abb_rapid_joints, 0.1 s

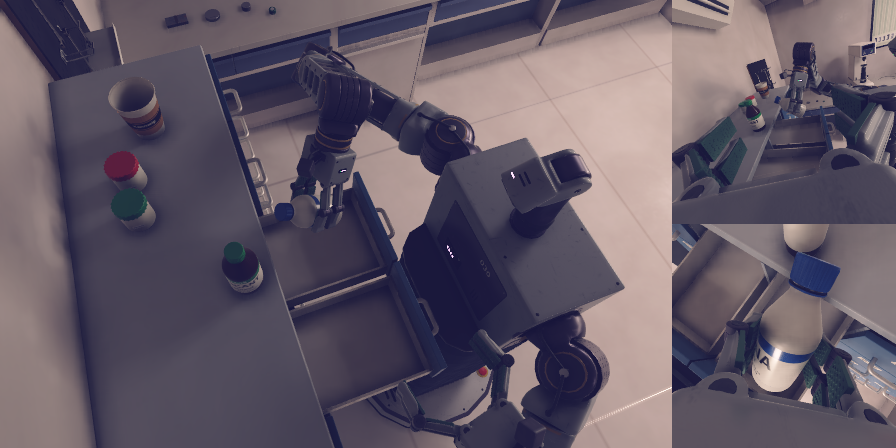R joints 88 59 -38 131 -73 103 58, 388 -166 1453, 37 33 -87, 34 -92 -20, 60. L joints 50 39 17 131 -61 80 6, 326 181 1607, 19 -98 -7, -98 -19 2, 112. Torso joints 505. Camera 498 239 2255, -16 -41 -90, -94 34 1
T_ROB_R: MoveAbsJ [88.3,58.5,-37.8,130.5,-72.9,103.2,58.4], vmax, fine, tool0;
T_ROB_R: g_MoveTo 60.2;
T_ROB_L: MoveAbsJ [50.0,39.1,16.7,131.3,-61.2,80.3,5.9], vmax, fine, tool0;
T_ROB_L: g_MoveTo 112.0;
Set_torso [505.5];

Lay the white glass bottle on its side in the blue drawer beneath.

T_ROB_R: MoveAbsJ [93.9,57.2,-45.9,128.5,-67.6,105.1,64.5], vmax, fine, tool0;
T_ROB_R: g_MoveTo 47.6;
